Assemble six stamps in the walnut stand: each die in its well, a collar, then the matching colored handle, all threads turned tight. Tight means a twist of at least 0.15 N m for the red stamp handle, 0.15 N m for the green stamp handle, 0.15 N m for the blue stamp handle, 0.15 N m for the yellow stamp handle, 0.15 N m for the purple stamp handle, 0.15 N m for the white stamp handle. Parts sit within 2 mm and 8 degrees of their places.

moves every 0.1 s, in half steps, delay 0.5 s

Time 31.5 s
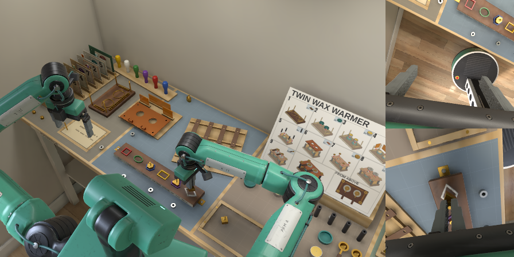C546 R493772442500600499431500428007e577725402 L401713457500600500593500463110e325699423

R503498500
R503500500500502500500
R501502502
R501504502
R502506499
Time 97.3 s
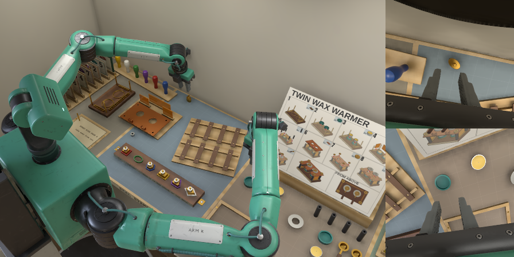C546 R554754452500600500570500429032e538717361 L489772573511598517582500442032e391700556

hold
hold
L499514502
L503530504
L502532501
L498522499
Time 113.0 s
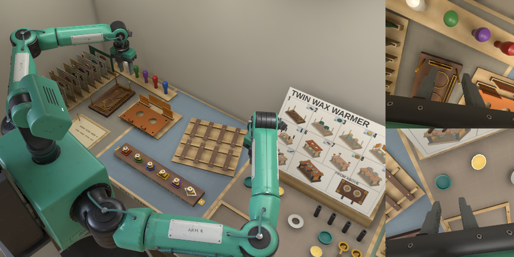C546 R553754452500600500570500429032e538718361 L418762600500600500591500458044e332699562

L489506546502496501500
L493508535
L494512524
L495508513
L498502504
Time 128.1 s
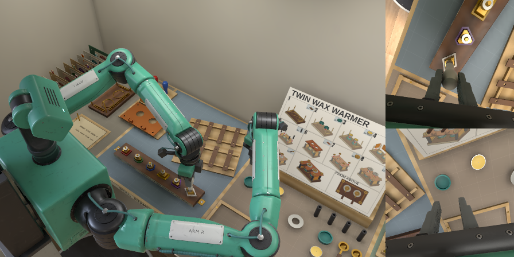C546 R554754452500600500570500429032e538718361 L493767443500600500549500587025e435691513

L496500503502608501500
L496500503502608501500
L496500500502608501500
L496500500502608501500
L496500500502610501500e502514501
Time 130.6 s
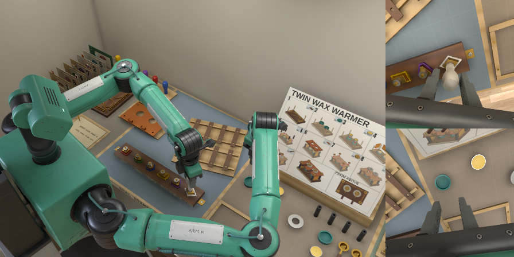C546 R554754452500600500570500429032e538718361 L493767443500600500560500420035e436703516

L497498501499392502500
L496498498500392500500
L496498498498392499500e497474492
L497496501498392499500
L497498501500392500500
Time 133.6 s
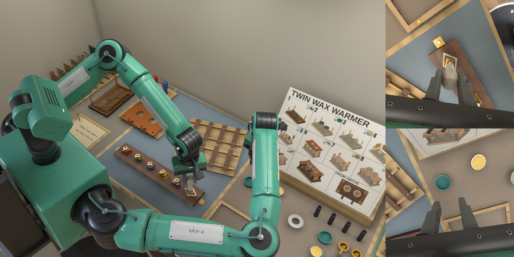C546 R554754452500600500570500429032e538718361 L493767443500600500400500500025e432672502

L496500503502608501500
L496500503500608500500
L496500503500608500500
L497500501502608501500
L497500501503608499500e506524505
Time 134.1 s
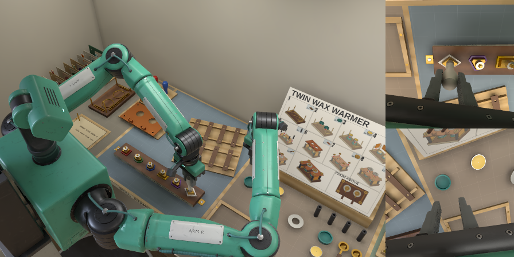C546 R554754451500600500570500429032e538718361 L493767443500600500450500586025e434683509

L497500501503608499500
L496500503501608498500
L496500503500608500500
L496500503502608501500
L497500501503608499500
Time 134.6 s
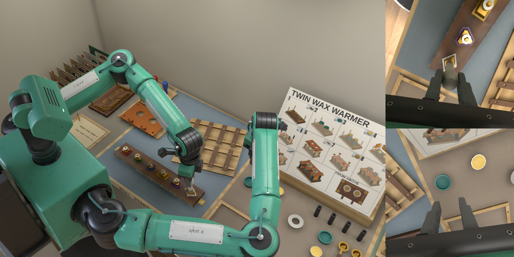C546 R554754452500600500570500429032e538718361 L493767443500600500549500587025e435691513

L497500501503610499500
L497500501501608498500
L496500503500608500500
L497500501502608501500e502514501
L497500501503610499500
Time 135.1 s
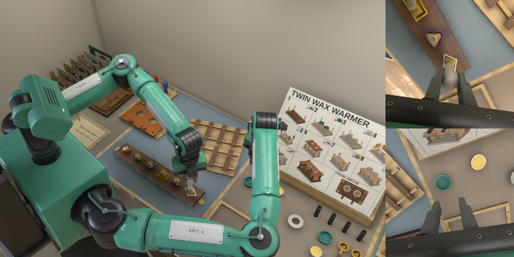C546 R554754452500600500570500429032e538718361 L493767443500600500600500502025e436698515

L497500501503610499500
L496500503503610499500
L496500503503608499500
L496500503503604499500
L496500503502584501500
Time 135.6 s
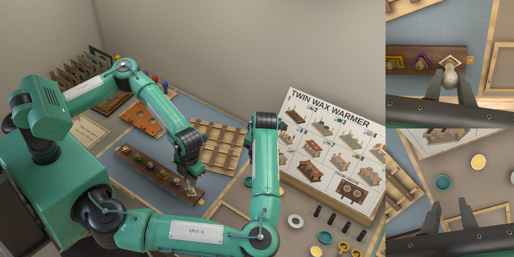C546 R554754452500600500570500429032e538718361 L493767443500600500543500410025e436703516

L496500503502562501510
L497500501503536499500
L497500501503508499500
L496498498502478501500
L496498498500450500500
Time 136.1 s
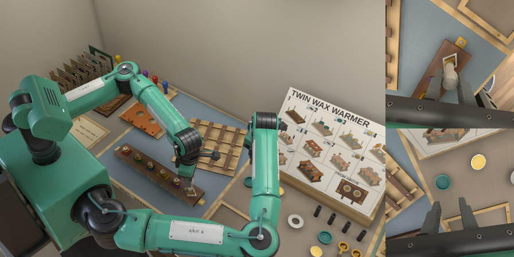C546 R554754452500600500570500429032e538718361 L493767443500600499460499408025e436708517

L496498498500424500500
L497498501500404500500
L497498501500394500500e500482496
L497498501500394500500
L496498498498394499500
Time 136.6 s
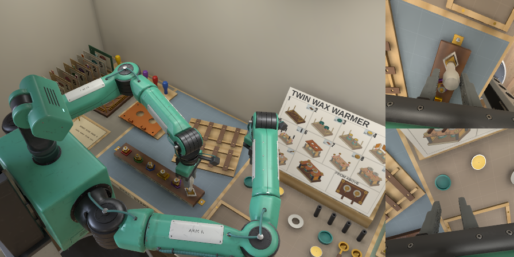C546 R554754452500600500570500429032e538718361 L493768443500600500464500407035e437707517

L496498500498394499500
L497496501500394500500
L498498499499396502500
L498498499498394499500e498482495
L497498501498394499500
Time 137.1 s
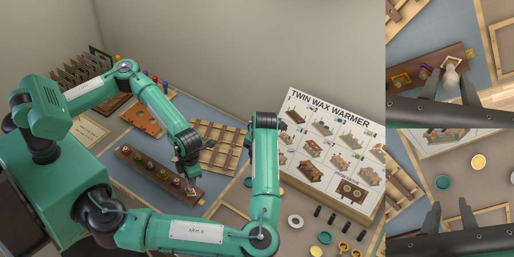C546 R554754452500600500570500429032e538717361 L493768443500600500557500418035e436703516

L497498501500394500500
L497498501500394500500
L498498499498396499500
L496498500498394499500e497476492
L496496500500394500500
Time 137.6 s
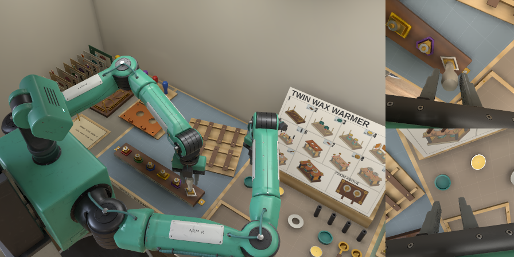C546 R554754452500600500570500429032e538718361 L493768443500600500600500505035e436698515

L496498498500396500500
L498498499498394499500
L497498501497394501500
L497498501500394500500
L496498498500396500500
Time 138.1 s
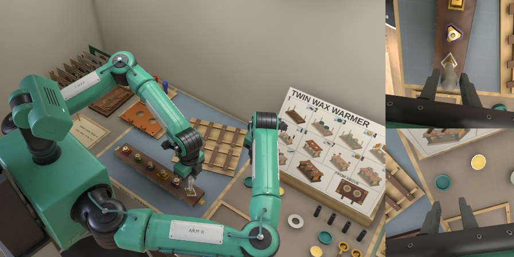C546 R554754452500600500570500429032e538718361 L493768443500600500549500587035e435691513

L496498498500416500500
L497498501500442500500e498480486
L497498501500468500500
hold
hold
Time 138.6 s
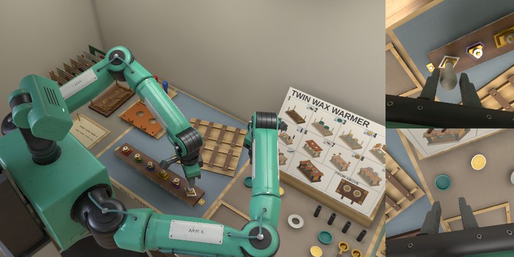C546 R554754452500600500570500429032e538718361 L493768443500600500452500588035e434684510

hold
L497498501500524500480
L497498501500550500500
L497498501500574500500
L497498501500592500500
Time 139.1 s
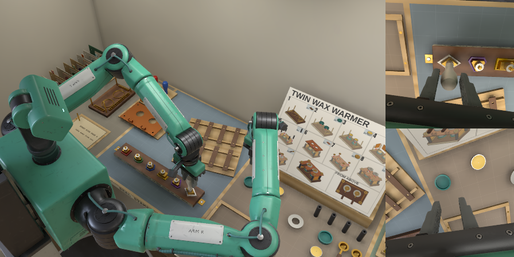C546 R554754452500600500570500429032e538718361 L493768443500600500430500571035e434681508

L497498501500600500500
L497498501501602498500
L496498500501600498500
L496498500500600500500
L497498501502600501500
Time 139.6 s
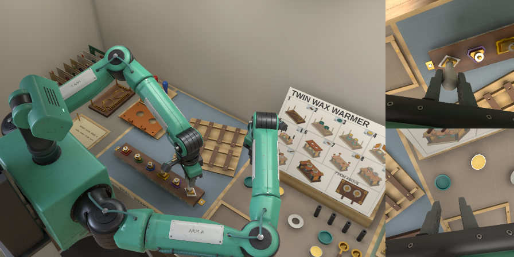C546 R554754452500600500570500429032e538718361 L493768443499600500476500597025e434686510

L497498501502602501500
L497500501500600500500
L496498503500602500500e503516504
L496498503501602498500
L496498500503600499500
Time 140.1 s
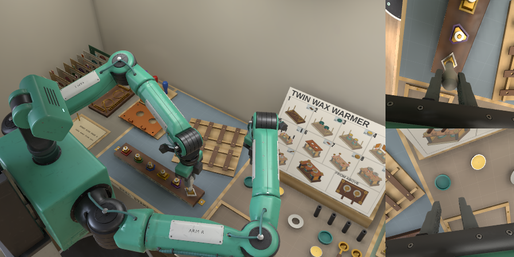C546 R554754452500600500570500429032e538718361 L493768443500600500566500575025e435694514

L496498500503596499500
L497498501502588501500
L497498501502566501500
L496498500502542501500
L495498502502532501500
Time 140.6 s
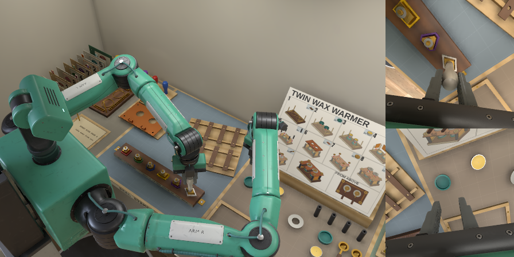C546 R554754452500600500570500429032e538718361 L493768443501600500599499488025e436699516

L495498502502530501500
L496498503502530501500
L496498503502530501500
L497498501502530501500
L497498501502528501500
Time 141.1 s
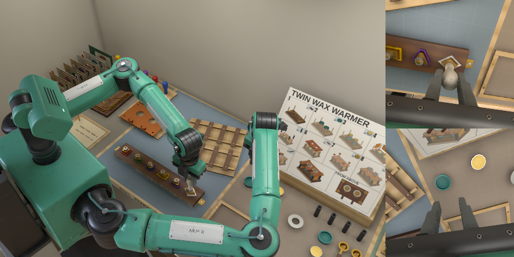C546 R554754452500600500570500429032e538718361 L493768443501600500577500436025e436702516

L495498502502528501500
L495498502500530500500
L495498502502530501500
L495498502502530501500
L495498502502522501500
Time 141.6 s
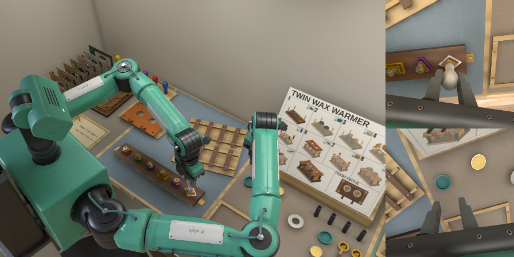C546 R554754452500600500570500429032e538718361 L493768443500600500556500417025e436704516

L496498503502514501500
L497498501500498500500
hold
hold
hold
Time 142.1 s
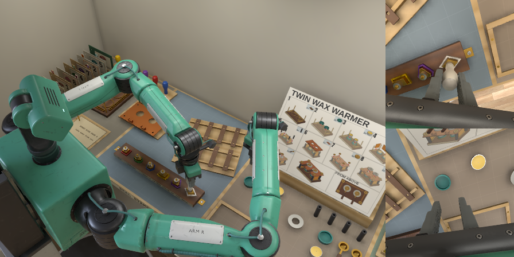C546 R554754452500600500570500429032e538718361 L493768443501600499533499406025e436705517

hold
L496498500500500500513
hold
hold
L498498499
L498492499
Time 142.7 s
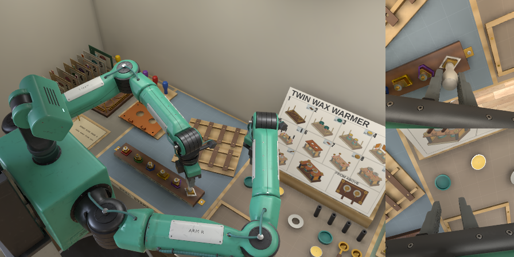C546 R554754452500600500570500429032e538718361 L493768443501600499534499406025e436705517

L498468499
L494448508501498498500
L482448538501496498500
L472460571500494500506
L465478592499492502500
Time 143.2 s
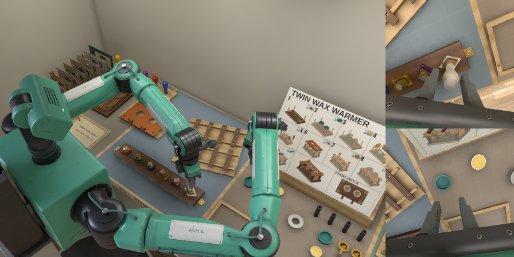C546 R554754452500600500570500429032e538718361 L493767443500600499534499406038e436705517

L464490599500490500500
L463496600500488500500
L462496598500488500500
L462498598502488501500
L461498601502488501500e431502554
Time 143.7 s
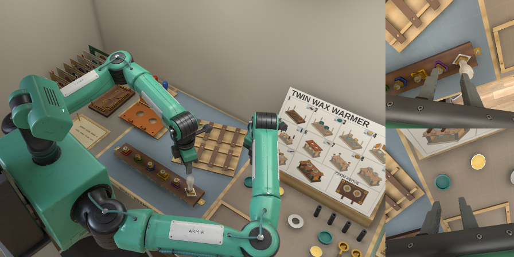C546 R554754452500600500570500429032e538718361 L488756459501600499539499408044e428700528

L461498599500488500500e428502551
L464498599500488500500e428504546
L463498600502488501500
L461498599502488501500
L461498599500486500500
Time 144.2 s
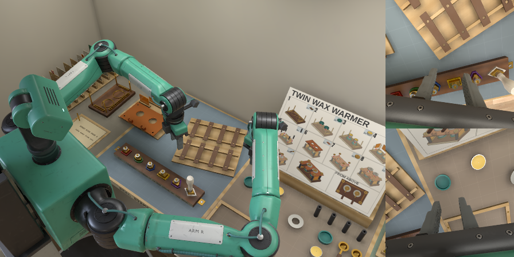C546 R554754452500600500570500429032e538718361 L479756484501600500548499412044e408700546

L463500600500486500500
L463500600502486501500
L463498600502486501500e436502519
L462498598500486500500
L462498598500488500500
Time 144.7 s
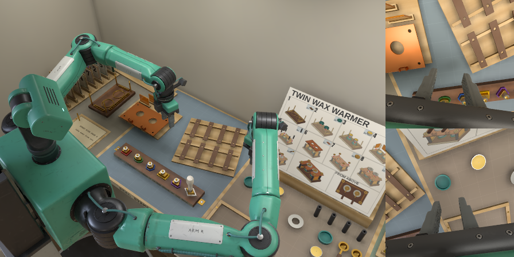C546 R554754452500600500570500429032e538718361 L469756515501600499560499420044e387702558

L464498599502488501500
L463498600502486501500
L461498599500486500500
L461498599500488500500
L464498599502488501500e470500502
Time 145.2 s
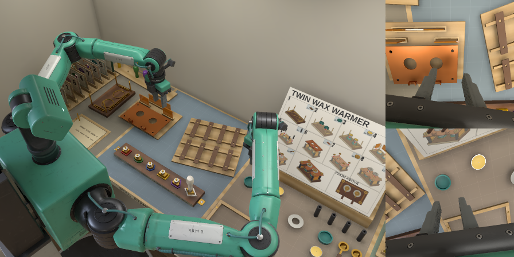C546 R554754452500600500570500429032e538718361 L460756540501600500568499427044e369704563

L464498599503488499500
L463498596503488499500
L465500592500488500500
L468502587500490500500
L470506579502492501500
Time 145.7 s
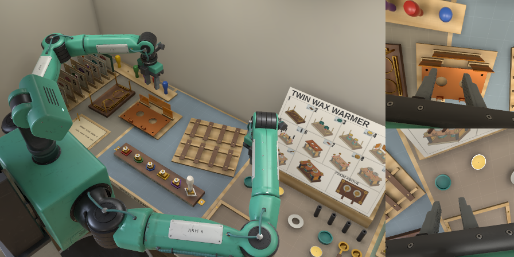C546 R553754452500600500570500429032e538718361 L450756568500600500577500436044e357706565

L474510568502492501500
L477516558502494501500
L483522545503494499500
L487526534
L492526520500496500500
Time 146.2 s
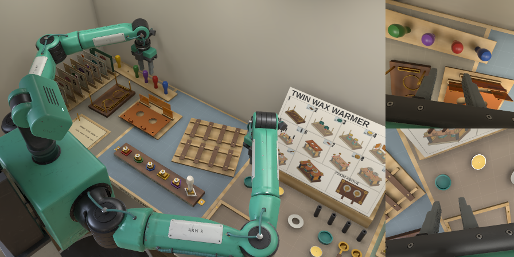C546 R553754452500600500570500429032e538718361 L442757593500600500583500444044e352708565

L495522509
L497512501
hold
hold
hold
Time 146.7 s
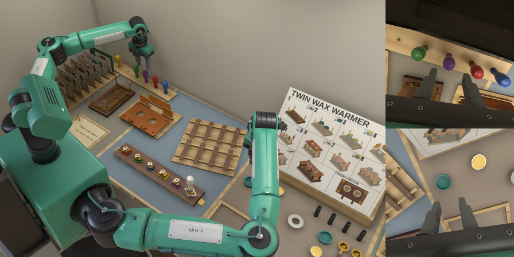C546 R553754452500600500570500429032e538718361 L438764605500600500586500449044e352711566

hold
L499498497
hold
L499498497
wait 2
L501522498e509504500
L503546499
L500548500
L500538500
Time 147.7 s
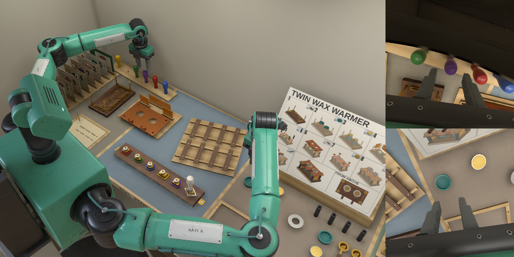C546 R553754452500600500570500429032e538718361 L438766605500600500586500449044e352712566

L498520499
hold
hold
L499498497500500500471
hold
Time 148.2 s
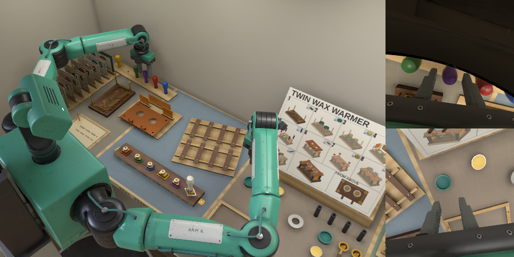C546 R553754452500600500570500429032e538718361 L438775605500600500586500449044e353715566

hold
hold
L496492498
L497468496500498500500
L500442491501494498500
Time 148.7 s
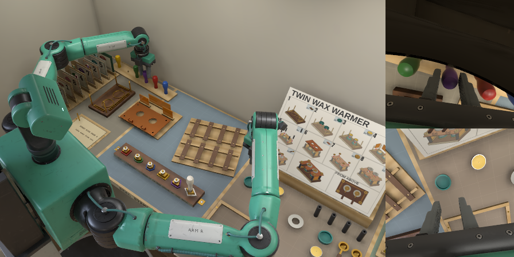C546 R553754452500600500570500429032e538718361 L438776605500600500586500449025e353716566

L508424468500484500500
L514420442500472500500
L521438416500468500500
L524462402498466499500e508476497
L528482395498466499500
L529492393498464499500
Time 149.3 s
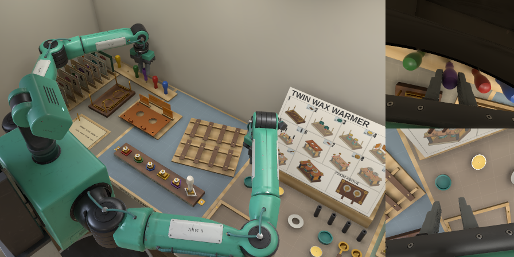C546 R553754452500600500570500429032e538718361 L439766602500600500589500454025e352711566

L531496394497464501500
L529498398497464501500
L526498398498462499500
L525498400498462499500
L526498403498462499500e541486495
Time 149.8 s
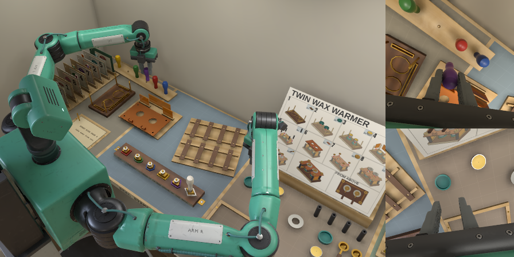C546 R553754452500600500570500429032e538718361 L445756579500600501598500482025e353706565

L526500403500462500500e547484493
L525500405500464500500e549488492
L525498405498464499500e553488489
L525498405498462499500e557488487
L524498407498462499500e561486482
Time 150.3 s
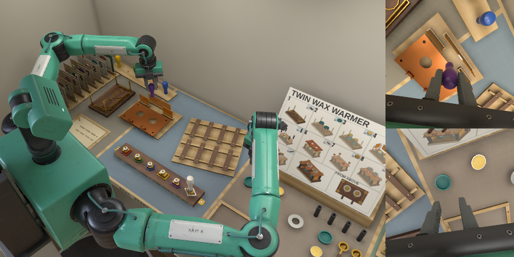C546 R553754452500600500570500429032e538718361 L453756551500600500598500518025e362703564

L525498405498462499500
L525498405500462500500
L523500404500464500500
L524498402498462499500
L526498398498462499500
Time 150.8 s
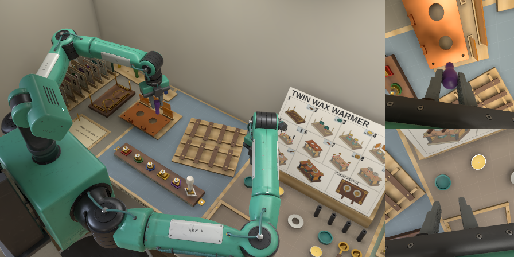C546 R554754452500600500570500429032e538718361 L460756525500600500586500551025e376699561

L526498398498464499500e576480454
L527498397498462499500
L528498395498462499500
L528502395500464500500
L525506396500466500500
